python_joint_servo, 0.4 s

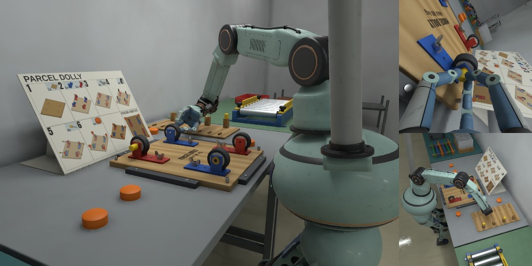R joints 38 68 70 57 100 -94, 456 -144 866, 7 97 -25, 87 6 49, 7, tips 0 -16 145, 5 4 143, -6 9 144. Torso joints 273. Base. Camera -73 805 1114, 41 -88 -24, -91 -42 2
arm.servo_j([0.670, 1.178, 1.226, 0.987, 1.743, -1.632])
arm.gripper.move(0.007)
arm.move_thumb(0.000, -0.016, 0.145)
arm.move_index(0.005, 0.004, 0.143)
arm.move_middle(-0.006, 0.009, 0.144)
torso.move(0.273)
base.move(0.000, 0.000, 0.000)

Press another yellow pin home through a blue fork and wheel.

arm.servo_j([0.669, 1.176, 1.232, 0.989, 1.740, -1.635])
arm.gripper.move(0.041)
arm.move_thumb(0.000, 0.020, 0.119)
arm.move_index(-0.028, -0.016, 0.105)
arm.move_middle(0.028, -0.017, 0.103)
base.move(0.000, 0.000, 0.001)
